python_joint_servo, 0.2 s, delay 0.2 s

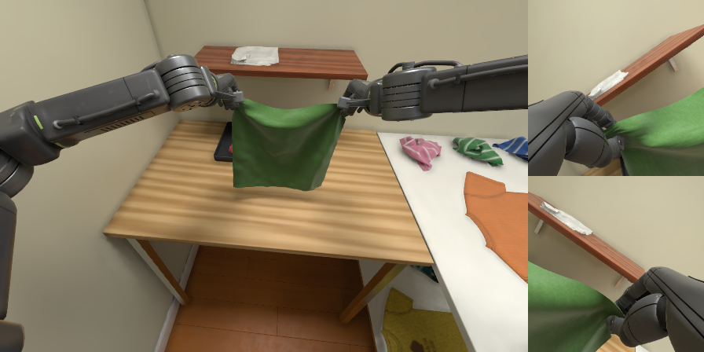R joints 135 32 -140 105 47 -35 106, 636 -130 1204, 40 17 -90, 91 -1 41, 0, tips 12 40 101, 14 48 105, 3 46 104, -10 42 103, -24 44 92. L joints 95 45 -84 104 44 -61 72, 638 127 1205, 40 -18 -90, -91 0 -41, 0, tips 14 -43 101, 19 -47 107, 3 -37 102, -10 -38 102, -23 -40 92. Torso joints 799. Base. Head 6 45. Camera 136 8 1472, 71 7 -70, 10 -100 0
right.servo_j([2.361, 0.557, -2.436, 1.832, 0.819, -0.611, 1.854])
right.gripper.move(0.000)
right.move_thumb(0.012, 0.040, 0.101)
right.move_index(0.014, 0.048, 0.105)
right.move_middle(0.003, 0.046, 0.104)
right.move_ring(-0.010, 0.042, 0.103)
right.move_little(-0.024, 0.044, 0.092)
left.servo_j([1.652, 0.783, -1.470, 1.823, 0.764, -1.061, 1.258])
left.gripper.move(0.000)
left.move_thumb(0.014, -0.043, 0.101)
left.move_index(0.019, -0.047, 0.107)
left.move_middle(0.003, -0.037, 0.102)
left.move_ring(-0.010, -0.038, 0.102)
left.move_little(-0.023, -0.040, 0.092)
torso.move(0.799)
base.move(0.000, 0.000, 0.000)
head.move(0.098, 0.779)

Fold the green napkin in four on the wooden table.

right.servo_j([2.301, 0.648, -2.359, 1.919, 0.773, -0.702, 1.823])
right.move_thumb(0.016, 0.059, 0.090)
right.move_index(0.016, 0.032, 0.099)
right.move_middle(0.003, 0.040, 0.101)
right.move_little(-0.023, 0.045, 0.092)
left.servo_j([1.631, 0.825, -1.482, 1.901, 0.753, -1.085, 1.287])
left.move_thumb(0.017, -0.061, 0.090)
left.move_index(0.016, -0.027, 0.097)
left.move_middle(0.004, -0.035, 0.101)
head.move(0.097, 0.781)
